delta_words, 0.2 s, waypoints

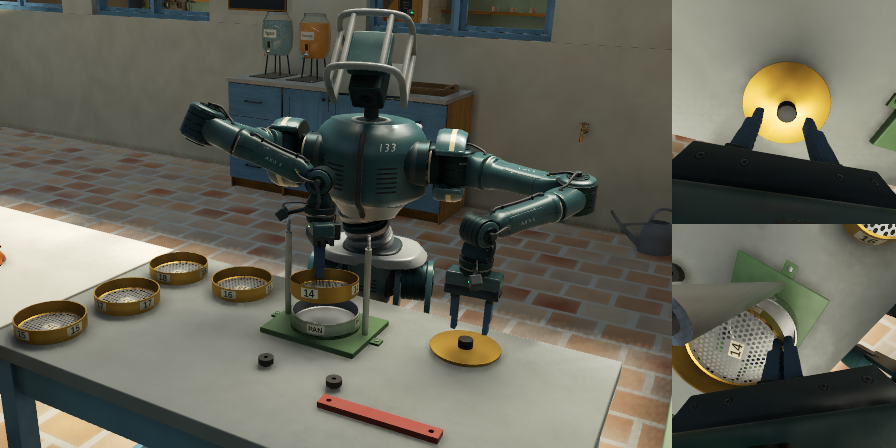R -22 615 1473, 1 99 -12, -18 12 98, 3. L 297 664 1326, 0 100 0, -92 0 40, 55. Base. Camera 727, 1 32 95, 100 -3 0

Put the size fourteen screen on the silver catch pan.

R right 1 down 11 away 3 tipaway 0 close 3 L right 0 B500500500
